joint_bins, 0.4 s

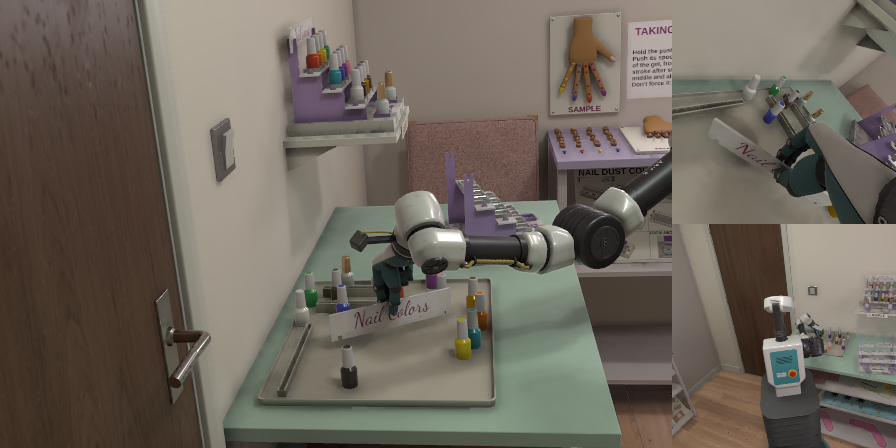R joints 64 -1 46 -39 -100 82, 651 -324 62, 0 0 -100, 1 -100 0, 0, tips 15 39 124, 24 53 125, 6 54 125, -9 40 57, -21 40 52. Torso joints 248. Base. Camera 1187 986 691, -31 -90 -31, -93 35 -8

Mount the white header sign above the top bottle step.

116 130 172 136 138 67 0 127 127 128 128 128 128 128 128 128 128 130 127 128 129 127 128 128 128 128
